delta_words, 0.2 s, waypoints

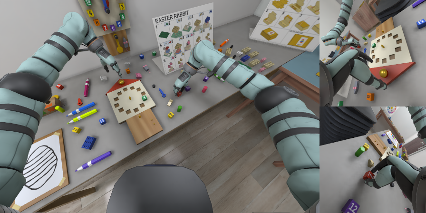R 97 442 333, 0 100 1, -81 1 -58, 9, tips 13 24 104, 13 53 105, 6 38 53. L -228 382 410, -2 100 0, -90 -1 43, 48, tips 12 4 104, 13 -77 105, 5 -37 63. Base. Head 0 45. Camera 1235, 0 87 50, 100 0 0

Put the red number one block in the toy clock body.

R left 8 up 36 near 3 tipleft 1 close 9t501510498i501491497m500500500 L left 48 up 6 near 3 ccw 12 close 17t500488500i500514500m500500500 E499500
